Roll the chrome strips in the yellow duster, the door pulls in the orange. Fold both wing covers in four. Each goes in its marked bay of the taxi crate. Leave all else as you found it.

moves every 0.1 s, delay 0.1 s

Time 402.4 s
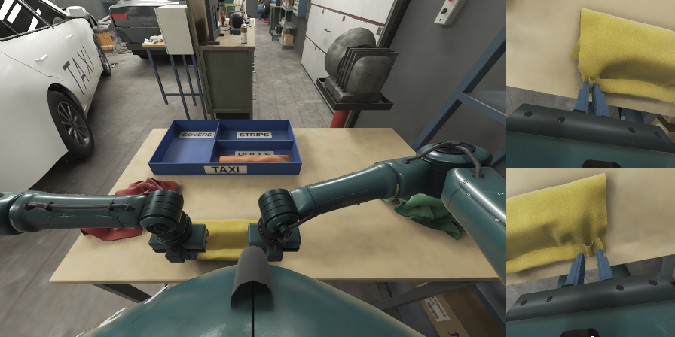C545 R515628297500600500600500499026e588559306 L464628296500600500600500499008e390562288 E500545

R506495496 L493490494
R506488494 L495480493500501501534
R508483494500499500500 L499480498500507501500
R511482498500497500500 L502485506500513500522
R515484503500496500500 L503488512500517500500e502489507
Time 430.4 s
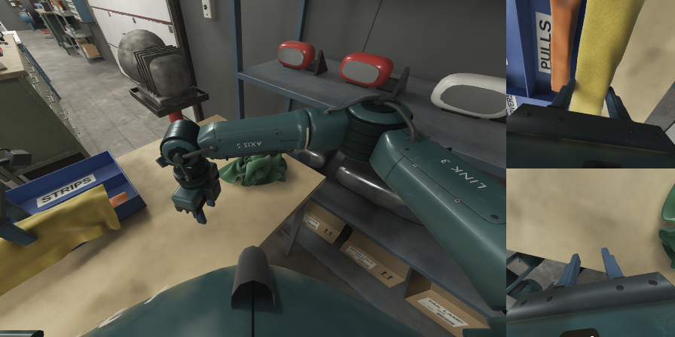C545 R474603314500600500528500596040e550542313 L387594299500600501569500428055e369540225 E500545

L497499504
L493499509501500501500
L489499515502500502500
L485499519503500503500
L481499523503500503500
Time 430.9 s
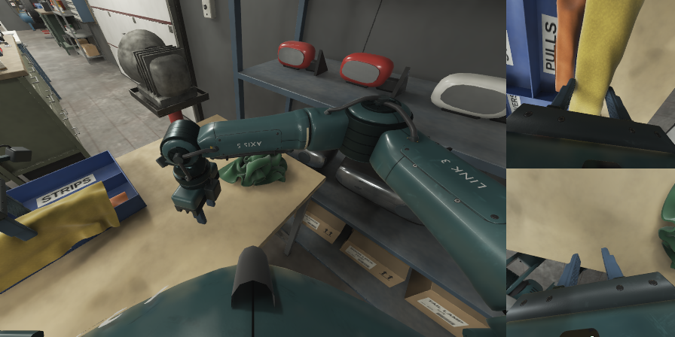C545 R475603314500600500528500596040e550542313 L384594302499600502569502428054e369540228 E500545

L479498526503500503500
L478498528503500503500
L478498528503500503500
L478498528503499504500
L478499528504499504500
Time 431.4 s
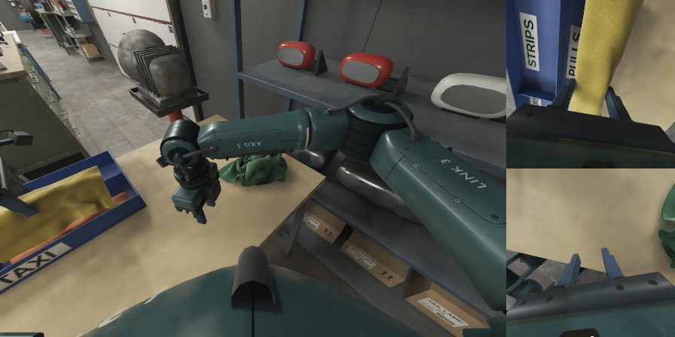C545 R475603314500600500528500596040e550542313 L373594316494600507569509428055e368540238 E500545

L478499528504500504500
L478498528503500503500
L478498528503500503500
L478498527504500504500
L478499527504500504500
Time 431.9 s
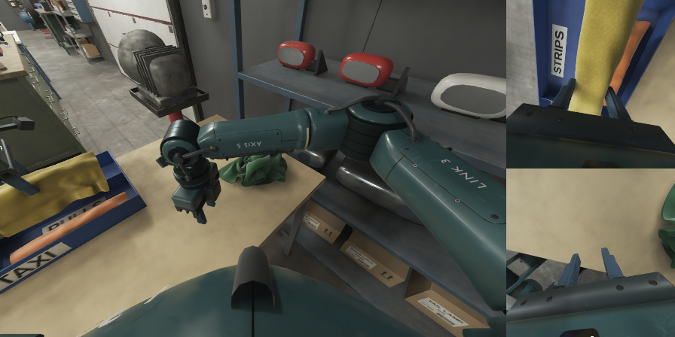C545 R475603314500600500528500596040e550542313 L360594333487598513568518429054e369541252 E500545

L478500527504499504500
L477503527505499505500
L476505526506500506500
L475507525506500507500e505500517
L475508525506500507500
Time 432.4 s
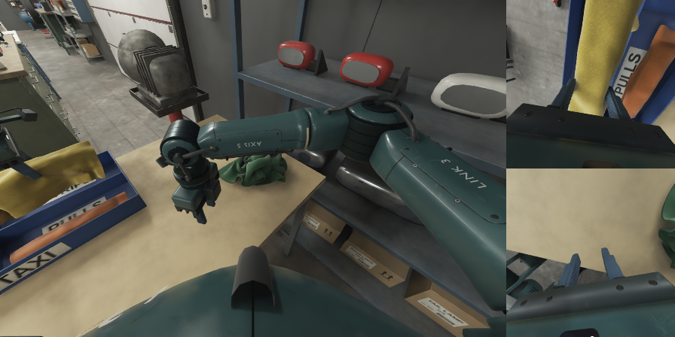C545 R475603314500600500528500596040e550542313 L348595348479595522566530432054e372542263 E500545

L478507522506500506500
L481507518506500505500
L485505514505500504500
L490503510503500503500
L495501505
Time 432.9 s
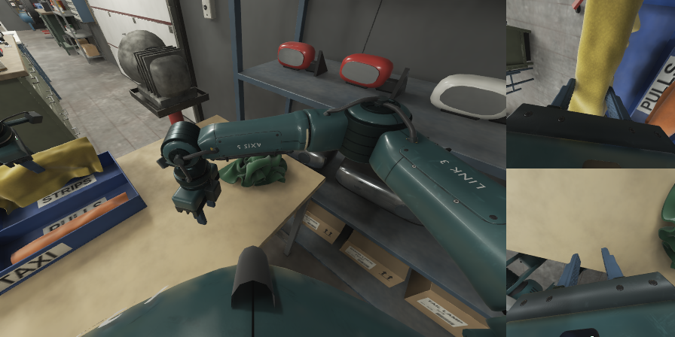C545 R475604314500600500528500596040e550542313 L338600358471591531563542435054e375545270 E500545

L499500502501500501500
L500499500
hold
hold
hold
